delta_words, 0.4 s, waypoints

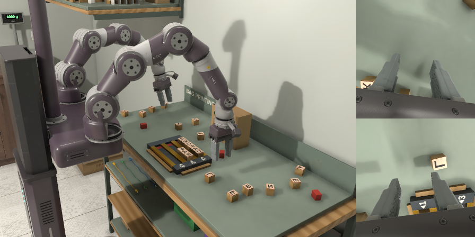R 171 612 1064, 0 100 0, -85 0 -53, 52. L -53 619 1634, 23 97 -7, -55 7 -83, 52. Base. Camera 1526, 1 40 92, 100 -2 0

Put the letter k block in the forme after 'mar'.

R right 0 L left 20 down 13 away 125 tipaway 4 ccw 6 tipleft 1 B500500500
